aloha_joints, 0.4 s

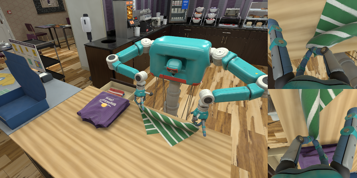R joints 65 45 -74 116 -114 84 -49, 394 -141 920, 13 2 -99, 67 -74 7, 0, tips 0 -4 121, 96 0 108, 0 9 122, -95 0 110. L joints 57 65 -74 121 -110 75 13, 374 266 896, 5 -1 -100, 55 -84 4, 0, tips 0 4 122, 95 0 109, 0 -9 122, -96 0 108. Torso joints 510. Base. Camera 1112 254 1590, -71 -44 -55, -51 86 -2
[0.999, 1.135, -1.297, 2.112, -1.927, 1.310, 0.225, 0.00, 0.000, 0.004, 0.122, 0.095, 0.000, 0.109, 0.000, -0.009, 0.122, -0.096, 0.000, 0.108, 1.135, 0.781, -1.286, 2.024, -1.989, 1.462, -0.849, 0.00, 0.000, -0.004, 0.121, 0.096, 0.000, 0.108, 0.000, 0.009, 0.122, -0.095, 0.000, 0.110, 0.510, 0.000, 0.000, 0.000]

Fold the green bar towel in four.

[0.951, 1.110, -1.357, 2.113, -1.980, 1.275, 0.298, 0.00, 0.000, -0.001, 0.119, 0.097, 0.000, 0.108, 0.000, 0.000, 0.117, -0.096, 0.000, 0.108, 1.100, 0.773, -1.317, 2.063, -2.033, 1.455, -0.817, 0.00, 0.000, 0.001, 0.119, 0.096, 0.000, 0.109, 0.000, -0.001, 0.117, -0.097, 0.000, 0.109, 0.509, 0.000, 0.000, 0.000]
